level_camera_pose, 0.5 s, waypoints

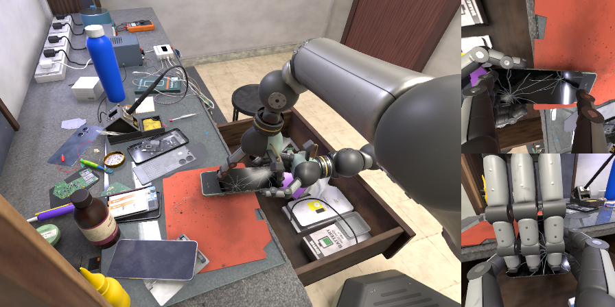R 94 509 431, -98 9 -18, -18 0 98, 73, tips 0 -45 145, 23 38 147, 0 46 147, -23 38 146. L 60 479 420, -15 99 -1, -97 -15 -18, 126, tips 0 75 145, 23 -73 147, 0 -74 146, -23 -74 147. Camera 514, 2 70 72, 100 -2 0
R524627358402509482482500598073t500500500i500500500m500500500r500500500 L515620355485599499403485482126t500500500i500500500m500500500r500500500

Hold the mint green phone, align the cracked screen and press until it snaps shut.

R524627358402509482482500598058t500502500m500497500 L518620355484599498403484482126t500501500i500499499m500500501
